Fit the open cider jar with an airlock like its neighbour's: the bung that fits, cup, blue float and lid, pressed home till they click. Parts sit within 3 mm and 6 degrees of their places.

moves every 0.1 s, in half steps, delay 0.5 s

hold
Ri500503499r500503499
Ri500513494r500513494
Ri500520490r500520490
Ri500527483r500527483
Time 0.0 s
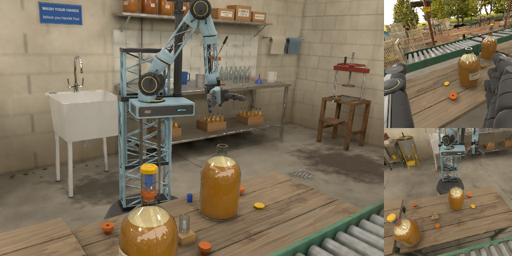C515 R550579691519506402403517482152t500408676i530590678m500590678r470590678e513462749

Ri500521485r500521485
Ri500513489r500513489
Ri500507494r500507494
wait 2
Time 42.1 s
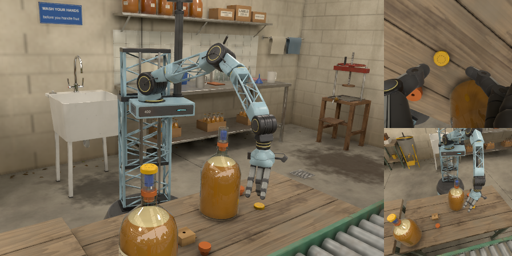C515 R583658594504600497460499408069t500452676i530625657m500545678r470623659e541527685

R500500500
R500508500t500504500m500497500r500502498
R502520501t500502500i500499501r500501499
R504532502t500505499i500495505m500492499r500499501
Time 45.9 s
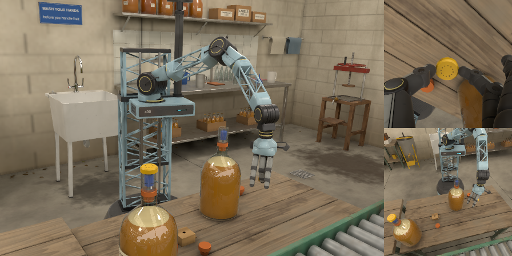C515 R588638602505600497463499407042t500465676i530602672m500530678r470602673e541511697

R502390516
R494390515503502499500
R480394511503508499500e481458531
R467398508501512498500e486462540
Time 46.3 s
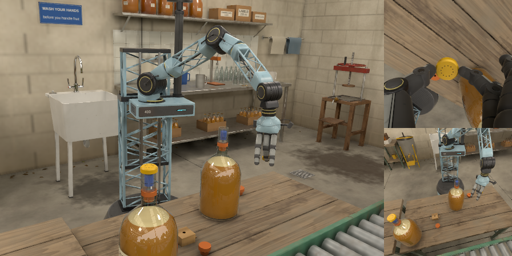C515 R591615607507600497466499406042t500465676i530601673m500530678r470600674e536498704

R449408503500518500500
R427424494501524503500
R407448484503530503500
R398474480503534503500
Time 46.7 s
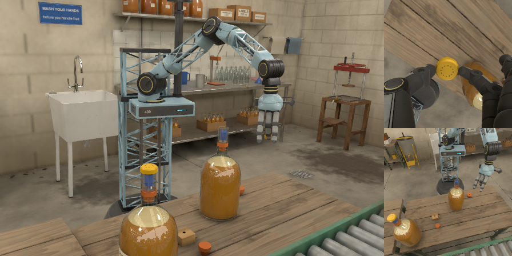C515 R590591610508600497465500406042t500465676i530601673m500530678r470600674e531488710

R393496476503536503500
R392506473502536505500
R393512472502536505500
R395512472500536504500
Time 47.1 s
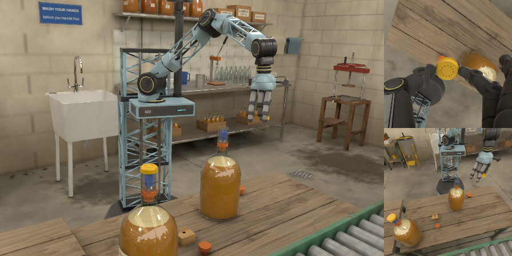C515 R578573610508600496452500413042t500465676i530601673m500530678r470600674e525479716

R397514471500536504500
R402514469500534504500e498506480
R428520469501526503500e504516474
R467524469501514503500e509522471
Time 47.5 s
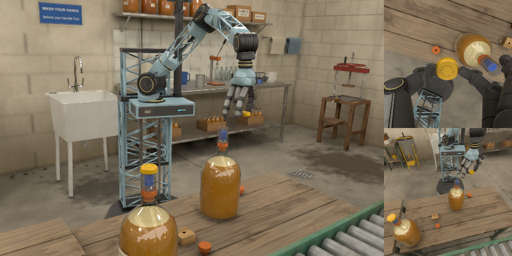C515 R555572605505600496430500428042t500465676i530601673m500530678r470600674e520475715

R492522477501506503500
hold
hold
hold
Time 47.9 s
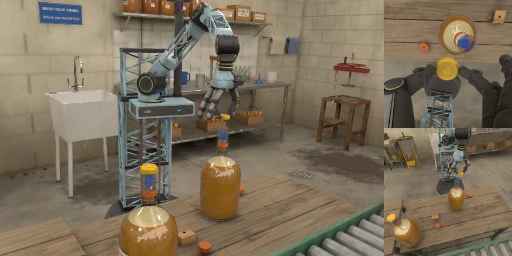C515 R534575598502600496414499448042t500465676i530601673m500530678r470600674e519476711

hold
R505500487
R512500475
R519504464
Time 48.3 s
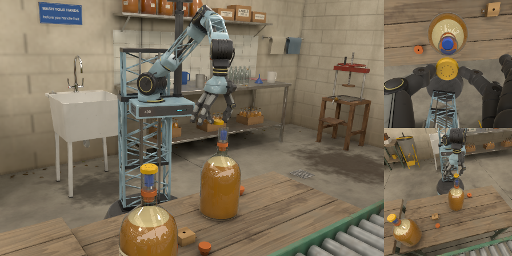C515 R532579595501600497412499452042t500465676i530601673m500530678r470600674e520479708

R522504461
R518500466
R512502475
R507500488
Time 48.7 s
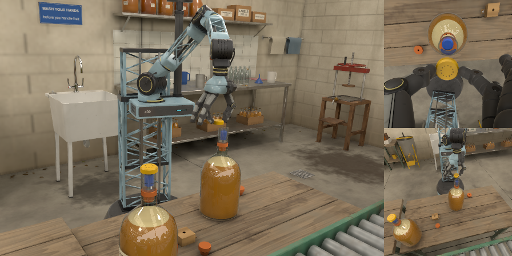C515 R532578593501600497412499452042t500465676i530601673m500530678r470600674e521480706

R502500496
hold
hold
R500502500
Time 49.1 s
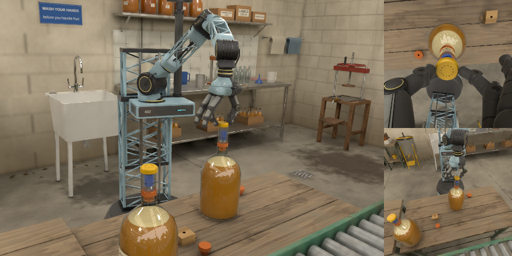C515 R536579586500600497412499452042t500465676i530601673m500530678r470600674e522486699

R500504500
R497506501
R497508501
R500510500
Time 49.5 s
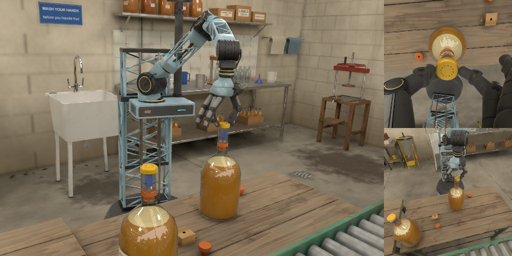C515 R537579585500600497412499452042t500465676i530601673m500530678r470600674e522486699

R500512500
hold
hold
hold
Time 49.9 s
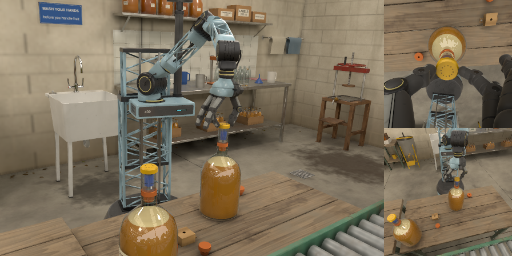C515 R537580585501600497412499452042t500465676i530601673m500530678r470600674e522486699

hold
R500500500t500503499m500497499
Rt500499500m500499500
Rm500501500
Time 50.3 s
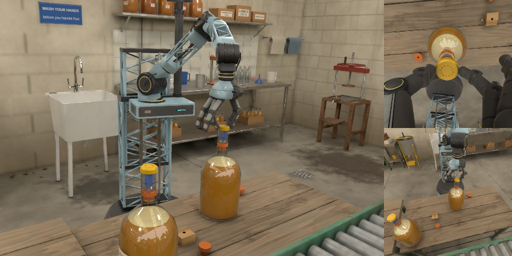C515 R537582585501600497412499452042t500465676i530601673m500530678r470600674e522486699

Rt500499500
Rt500499500m500501500
Rt500498500m500501500
Rt500496500m500504500
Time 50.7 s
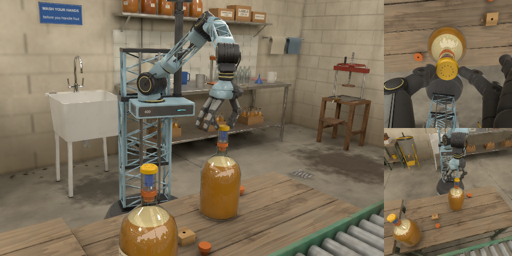C515 R537582585501600497412499452043t500464676i530601673m500531678r470600674e523486699

Rm500503500
Rt500498500i500511494m500504500r500511494
Rt500500501i500515491r500516490
R499494502t500501500i500516489r500516489
R501484503i500512490r500512490
R501480503i500509493r500509492
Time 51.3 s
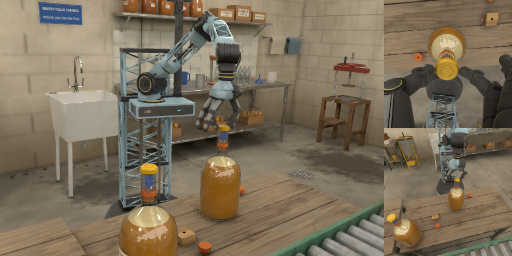C515 R537582585501600497412499452050t500461676i530601673m500534678r470600674e523486699

Rr500507495
Ri500503498
hold
hold
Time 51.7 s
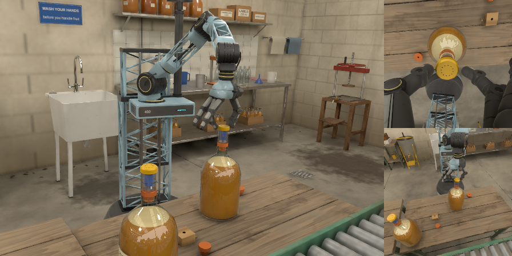C515 R537581585501600497412499452053t500461676i530618662m500537678r470618663e522486699

Rt500503500m500496500
Rt500507500m500493500
Rt500510500m500490500
Rt500512500m500489500
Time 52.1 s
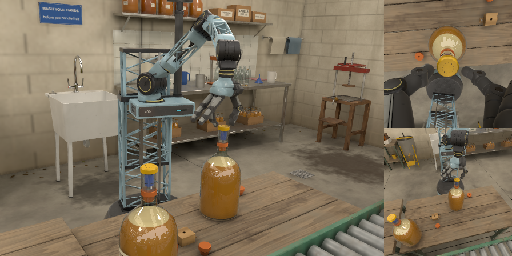C515 R537579585501600497412499452052t500461676i530625657m500537678r470625657e522485699

Rt500512500m500489500
Rt500508498i500499501m500488496r500498502
Rt500501500i500500499m500499500r500500499
Rt500502500
Rt500503499i500500499m500494498r500500499
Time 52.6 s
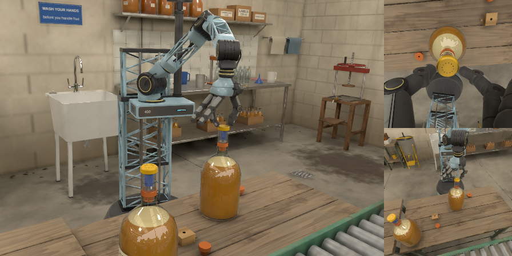C515 R537579585501600497412499452037t500468676i530625657m500529678r470624657e522485699

Rt500504499i500501499m500493498r500501499
R500506500i500501499r500501499
R500514500
R500522500i500502499
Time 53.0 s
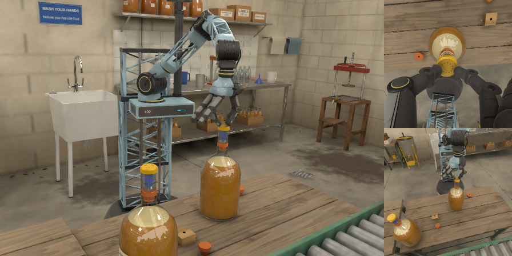C515 R537579585500600497412499452022t500476675i530623659m500521677r470623659e522485699

R500530500r500502498
R502534501
Ri500499500m500494499
Ri500497502
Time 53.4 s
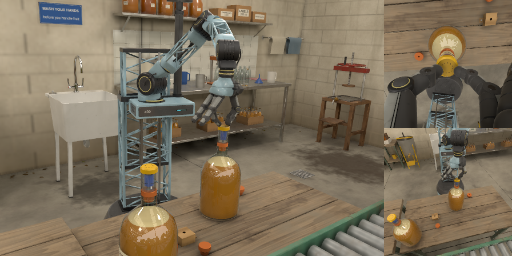C515 R537579585501600496412499452020t500478675i530618663m500521677r470618663e522485699

hold
Rr500505496
R503520499t500501500i500501500m500495500r500503497
R503498499t500494501i500504497m500503501r500508493
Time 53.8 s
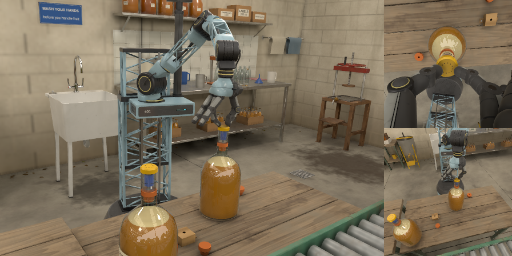C515 R537580585501600496412499452021t500478674i530619662m500522676r470615665e522486699

R495472511t500487501i500506495m500511501r500509492
R484442534t500485501i500505496m500514501
R468426558r500506494
R461436570r500505496
R465456566r500503497
R473468551e480464548
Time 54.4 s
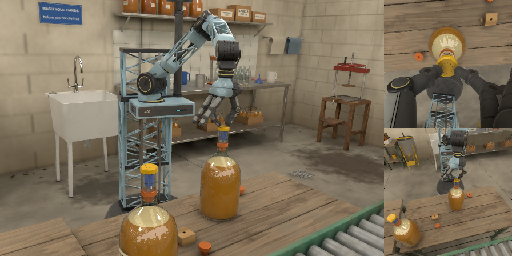C515 R537579585500600497412499452024t500475675i530620661m500523677r470617664e521485700

R483480530r500504496
R493494512
R497500501
hold
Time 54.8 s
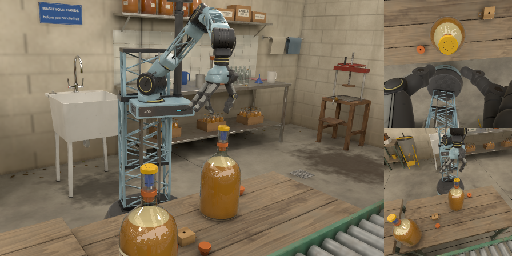C515 R530566597501600496412499452049t500463676i530624657m500535678r470621660e515472714

hold
hold
hold
hold
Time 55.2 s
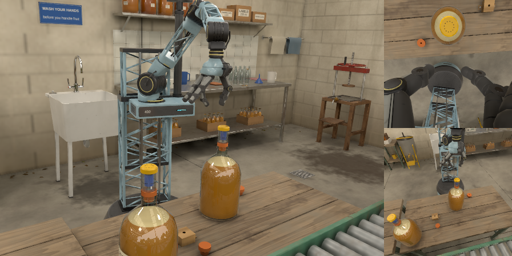C515 R527563603501600496412499452050t500463676i530625657m500535678r470621660e513469717

hold
hold
hold
hold
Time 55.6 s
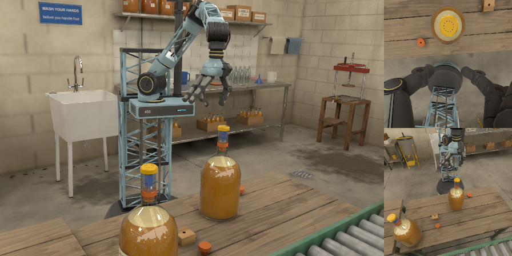C515 R527562603501600497412499452050t500462676i530625657m500535678r470621660e513469717

hold
hold
hold
hold
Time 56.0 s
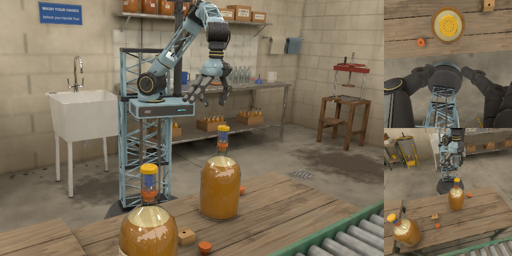C515 R527562603501600497412499452050t500462676i530625657m500535678r470621660e513469717

hold
hold
hold
hold
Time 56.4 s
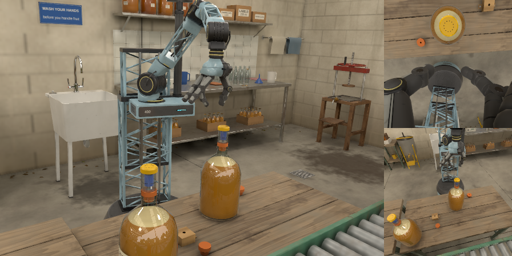C515 R527562603501600497412499452050t500462676i530625657m500535678r470621660e513469717

done
